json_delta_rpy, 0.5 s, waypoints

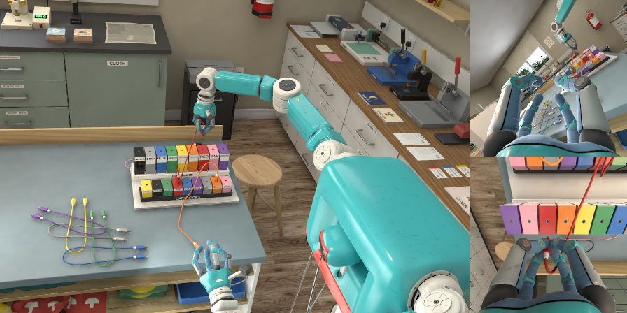R 322 -749 186, 0 2 -100, 71 -70 -1, 4, tips 0 -8 122, 5 0 121, 0 9 122, -14 0 124. L 415 -153 183, 7 -96 26, -100 -8 0, 30, tips 0 21 123, 22 0 123, 0 -22 123, -22 0 123. Base. Camera 672 727 1123, -26 -78 -56, -96 23 12

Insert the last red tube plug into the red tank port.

{"right": {"position": {"x": -1.4, "y": -5.5, "z": -3.2}, "rotation": {"roll": -1.8, "pitch": 0.1, "yaw": 0.0}, "grip": 0.00, "thumb": {"thumb_x": 0.0, "thumb_y": 25.1, "thumb_z": -19.1}, "index": {"index_x": -30.1, "index_y": 0.0, "index_z": -28.0}, "middle": {"middle_x": 0.0, "middle_y": -33.1, "middle_z": -30.0}, "ring": {"ring_x": 38.0, "ring_y": 0.0, "ring_z": -33.0}}, "left": {"position": {"x": -0.2, "y": 0.0, "z": 0.1}, "thumb": {"thumb_x": 0.0, "thumb_y": -0.2, "thumb_z": 0.1}, "index": {"index_x": 0.7, "index_y": 0.0, "index_z": 0.3}, "middle": {"middle_x": 0.0, "middle_y": -0.3, "middle_z": 0.1}, "ring": {"ring_x": -0.1, "ring_y": 0.0, "ring_z": 0.0}}, "base": {"forward": 0.2, "left": 0.0, "turn_left": 0.0}}
